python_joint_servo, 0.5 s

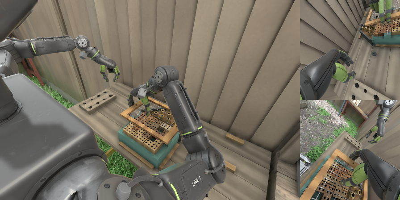R joints 55 13 -46 106 73 -91 -17, 396 51 177, -1 4 -100, 0 100 4, 74, tips 15 2 125, 24 90 126, 6 90 125, -10 42 56, -22 41 51. L joints 108 75 -107 102 108 -55 -22, 473 327 194, 0 -1 -100, -72 70 0, 25, tips 15 -27 124, 23 -67 125, 6 -67 125, -10 -40 66, -22 -39 60. Torso joints 447. Base. Camera 38 -282 593, 63 48 -60, 61 -79 1
right.servo_j([0.961, 0.228, -0.796, 1.843, 1.274, -1.584, -0.298])
right.gripper.move(0.074)
right.move_thumb(0.015, 0.002, 0.125)
right.move_index(0.024, 0.090, 0.126)
right.move_middle(0.006, 0.090, 0.125)
right.move_ring(-0.010, 0.042, 0.056)
right.move_little(-0.022, 0.041, 0.051)
left.servo_j([1.884, 1.318, -1.861, 1.787, 1.886, -0.956, -0.389])
left.gripper.move(0.025)
left.move_thumb(0.015, -0.027, 0.124)
left.move_index(0.023, -0.067, 0.125)
left.move_middle(0.006, -0.067, 0.125)
left.move_ring(-0.010, -0.040, 0.066)
left.move_little(-0.022, -0.039, 0.060)
torso.move(0.447)
base.move(0.000, 0.000, 0.000)

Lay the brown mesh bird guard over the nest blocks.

right.servo_j([0.919, 0.218, -0.899, 1.850, 1.207, -1.486, -0.278])
right.gripper.move(0.059)
right.move_thumb(0.016, 0.014, 0.126)
right.move_index(0.023, 0.084, 0.126)
right.move_middle(0.006, 0.083, 0.124)
right.move_ring(-0.011, 0.042, 0.056)
right.move_little(-0.021, 0.041, 0.051)
left.servo_j([1.883, 1.317, -1.861, 1.788, 1.885, -0.954, -0.388])
left.move_middle(0.006, -0.068, 0.125)
left.move_little(-0.021, -0.039, 0.059)
